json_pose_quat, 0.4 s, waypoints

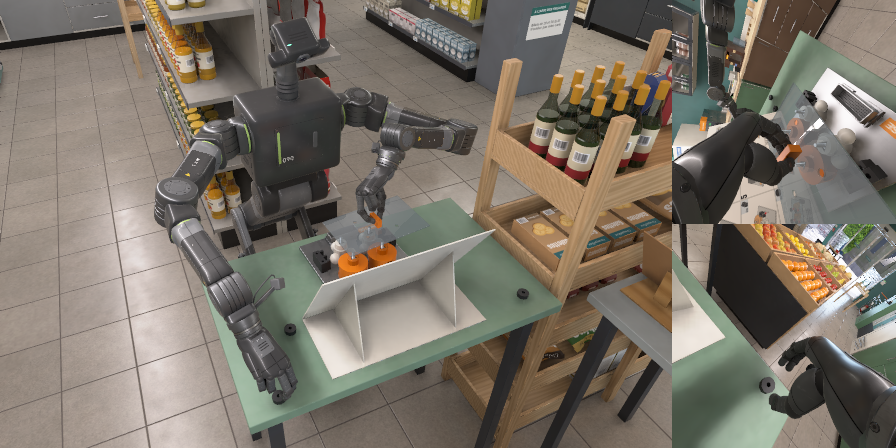R 701 -339 67, 0 0 -100, 96 26 0, 44, tips 15 17 124, 23 77 125, 6 76 125, -10 40 66, -21 39 60. L 403 75 147, 45 0 -89, 1 100 1, 8, tips 16 -36 123, 23 -59 125, 7 -59 124, -10 -42 56, -22 -42 51. Base. Camera 1319 -508 992, -70 35 -63, 46 89 -1
{"right": {"position": [0.701, -0.339, 0.067], "rotation": [0.001, 0.607, 0.795, 0.001], "gripper": 0.044, "thumb": [0.015, 0.017, 0.124], "index": [0.023, 0.077, 0.125], "middle": [0.006, 0.076, 0.125], "ring": [-0.010, 0.040, 0.066], "little": [-0.021, 0.039, 0.060]}, "left": {"position": [0.403, 0.075, 0.147], "rotation": [0.230, 0.005, 0.973, 0.002], "gripper": 0.008, "thumb": [0.016, -0.036, 0.123], "index": [0.023, -0.059, 0.125], "middle": [0.007, -0.059, 0.124], "ring": [-0.010, -0.042, 0.056], "little": [-0.022, -0.042, 0.051]}, "base": [0.000, 0.000, 0.000]}

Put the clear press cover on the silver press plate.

{"right": {"gripper": 0.045}, "left": {"position": [0.411, 0.027, 0.132], "rotation": [0.231, 0.005, 0.973, 0.001], "gripper": 0.000, "thumb": [0.017, -0.058, 0.114], "index": [0.021, -0.047, 0.120], "middle": [0.005, -0.047, 0.118], "ring": [-0.010, -0.043, 0.056], "little": [-0.021, -0.041, 0.052]}}
